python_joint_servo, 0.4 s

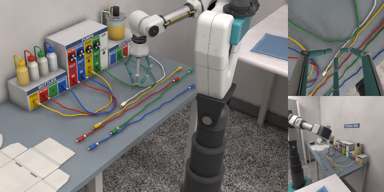R joints 53 66 -80 124 63 -78 -115, 437 -296 833, 2 0 -100, -100 9 -2, 28, tips 0 -20 199, 18 11 199, -18 10 199. Torso joints 428. Base. Camera -275 1092 1795, 37 -75 -55, -89 -46 3
arm.servo_j([0.926, 1.153, -1.396, 2.171, 1.092, -1.367, -2.005])
arm.gripper.move(0.028)
arm.move_thumb(0.000, -0.020, 0.199)
arm.move_index(0.018, 0.011, 0.199)
arm.move_middle(-0.018, 0.010, 0.199)
torso.move(0.428)
base.move(0.000, 0.000, 0.000)

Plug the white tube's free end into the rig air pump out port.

arm.servo_j([0.929, 1.129, -1.408, 2.193, 1.091, -1.389, -2.064])
arm.move_index(0.018, 0.011, 0.200)
arm.move_middle(-0.017, 0.010, 0.199)
